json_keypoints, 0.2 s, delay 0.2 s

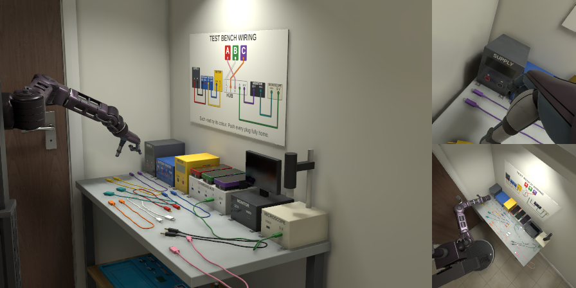R 546 -485 111, 30 8 -95, 27 -96 0, 59, tips 13 -10 103, 13 85 105, 6 37 63, -8 33 56, -18 33 50. Base. Camera -1420 -326 523, 95 -25 -19, -25 -97 0
{"arm": {"points": [510.0, -495.2, 225.0, 535.6, -447.3, 110.9, 556.9, -523.2, 111.1], "thumb": [13.0, -10.4, 103.3], "index": [12.9, 85.4, 105.0], "middle": [5.5, 36.5, 62.7], "ring": [-8.2, 33.5, 55.6], "little": [-18.2, 32.8, 50.3]}, "base": [0.0, 0.0, 0.000]}

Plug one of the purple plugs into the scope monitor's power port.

{"arm": {"points": [524.4, -502.2, 205.1, 550.1, -457.9, 91.0, 569.2, -525.9, 90.7], "thumb": [13.0, -0.4, 104.3], "index": [12.9, 78.9, 105.0], "middle": [5.5, 36.6, 62.8], "ring": [-8.2, 33.6, 55.0], "little": [-18.1, 32.8, 50.4]}, "base": [-0.2, 0.0, 0.000]}
